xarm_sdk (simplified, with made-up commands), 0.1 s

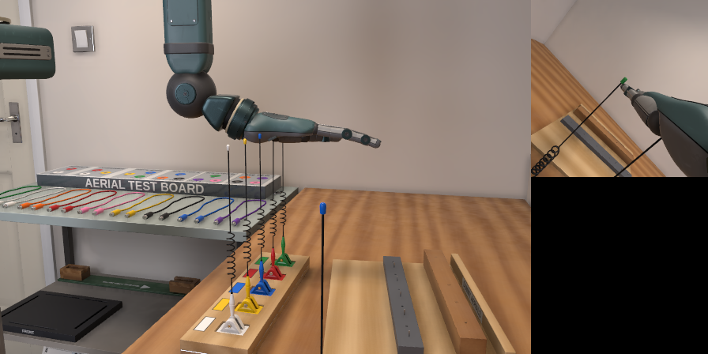R 239 -507 180, 13 -41 -90, 28 -86 43, 30, tips 56 104 74, 27 143 97, 4 153 102. Base. Camera -522 -756 342, 90 40 -19, 40 -92 -1
arm.set_servo_cartesian([239.5, -507.2, 180.2, 154.6, 0.1, 17.9])
arm.set_gripper_position(263)
arm.move_thumb(56.4, 103.6, 74.1)
arm.move_index(26.9, 143.5, 96.7)
arm.move_middle(4.4, 153.3, 102.0)
base.move(0.0, 0.0, 0.0)

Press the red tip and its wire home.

arm.set_servo_cartesian([240.6, -509.8, 196.5, 151.7, -0.1, 18.0])
arm.set_gripper_position(260)
arm.move_thumb(56.3, 104.1, 74.4)
arm.move_index(27.2, 143.3, 96.8)
arm.move_middle(4.3, 153.2, 101.9)
